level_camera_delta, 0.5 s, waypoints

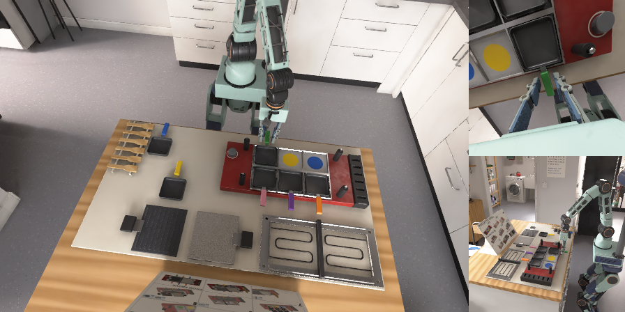R 161 828 671, 0 100 -1, -99 0 12, 34. Base. Camera 892, 3 82 57, 100 -4 0

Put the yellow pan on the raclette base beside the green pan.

R499484499500500500500 B500500500
